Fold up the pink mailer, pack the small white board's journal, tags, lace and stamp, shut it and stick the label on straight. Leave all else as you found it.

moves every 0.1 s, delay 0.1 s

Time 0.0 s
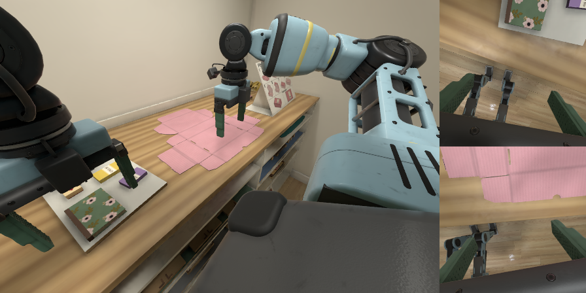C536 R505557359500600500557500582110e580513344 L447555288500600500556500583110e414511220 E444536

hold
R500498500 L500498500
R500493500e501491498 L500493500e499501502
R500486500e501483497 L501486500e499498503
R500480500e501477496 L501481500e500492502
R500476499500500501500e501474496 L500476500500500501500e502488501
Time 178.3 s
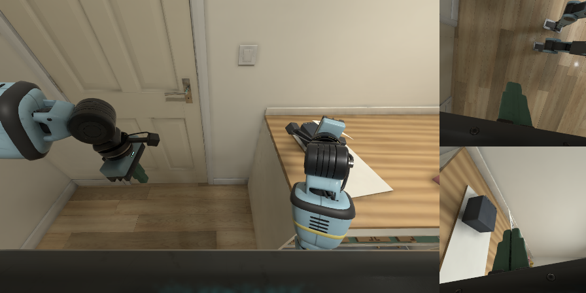C545 R578575351549524584512403521000e554623258 L440600316511599500499500400000e370524281 E500546

B499499500
B501498500
B500496500
B499494500
B499493499
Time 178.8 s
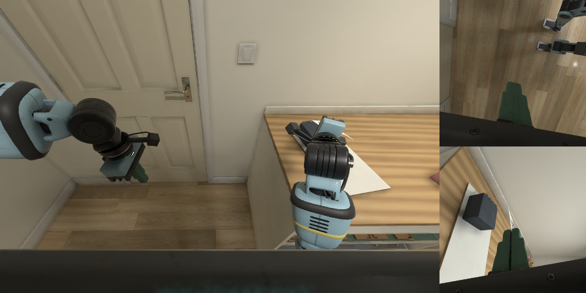C546 R578575350549524584512403521000e554623257 L440600316511599500499500400000e370524280 E500546

B499492499
B499490500
B500489500
B500487500
B499486500
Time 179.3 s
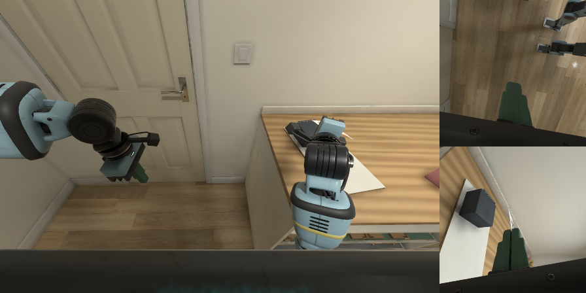C546 R578575350549524584512403521000e554623257 L440600316511599500499500400000e370524281 E500546

B499484500
B499483499
B500482499
B500480500
B499479500
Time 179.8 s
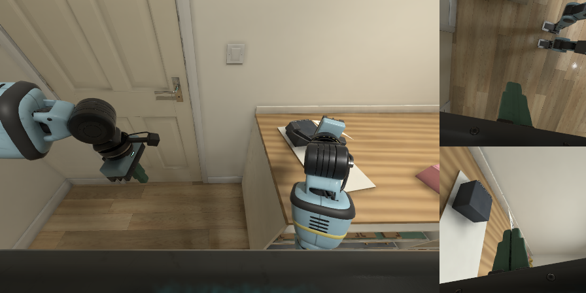C546 R578575351549524584512403521000e554623257 L440600316511599500499500400000e370524281 E500546

B499478500
B499476499
B499475499
B499474500
B499473500
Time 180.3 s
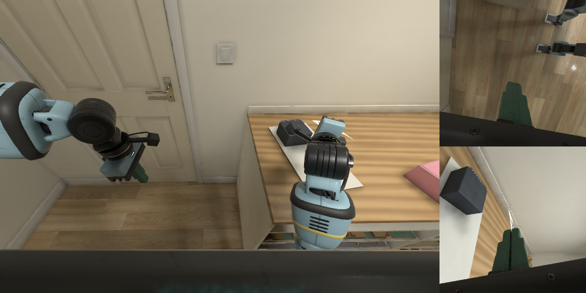C546 R578575350549524584512403521000e554623257 L440600316511599500499500400000e370524281 E500546

B499471499
B499470499
B499470500
B499469500
B499467499
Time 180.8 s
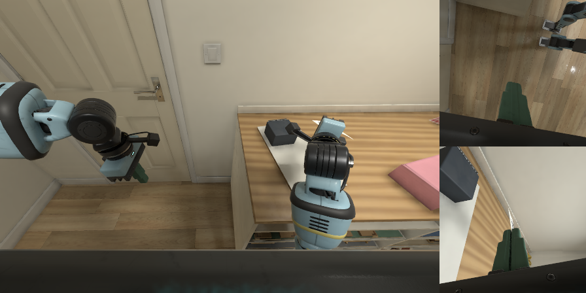C546 R578575350549524584512403521000e554623257 L440600316511599500499500400000e370524280 E500546

B499466499
B499466499
B499465499
B499464500
B499463500
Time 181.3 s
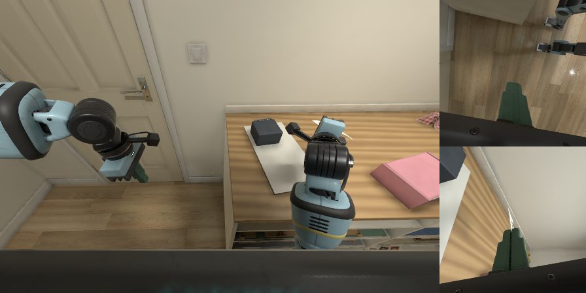C546 R578575350549524584512403521000e554623257 L440600316511599500499500400000e370524280 E500546

B499463499
B498462499
B498461499
B499461499
B499461499
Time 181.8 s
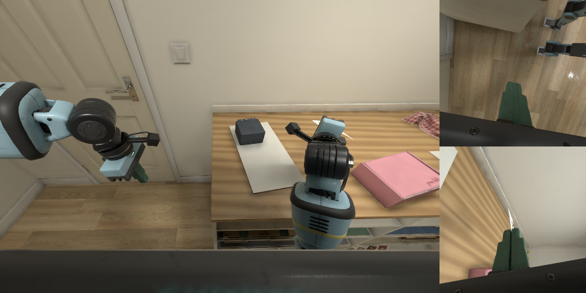C546 R578575350549524584512403521000e556623257 L440600316511599500499500400000e372524280 E500546

B499460500
B499460500
B498460499
B498459499
B499459499
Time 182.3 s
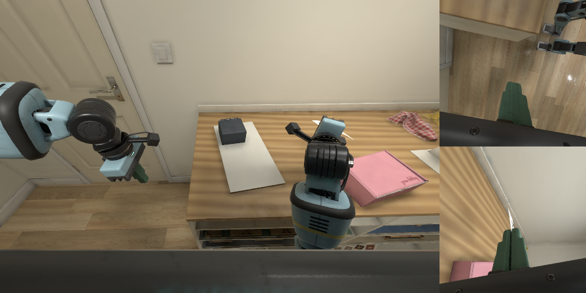C546 R578575350549524584512403521000e554623257 L440600316511599500499500400000e370524280 E500546

B499459499
B499459499
B498459499
B498459500
B499459500
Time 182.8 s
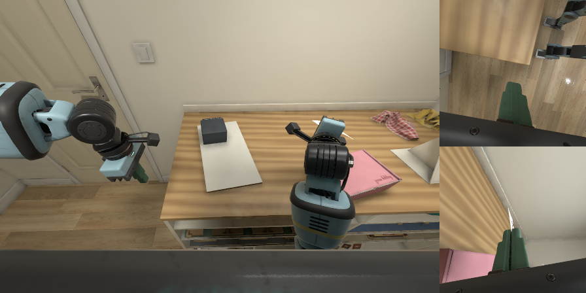C546 R578575350549524584512403521000e554623257 L440600316511599500499500400000e370524280 E500546

B499459499
B499460499
B498460499
B498461499
B499461499
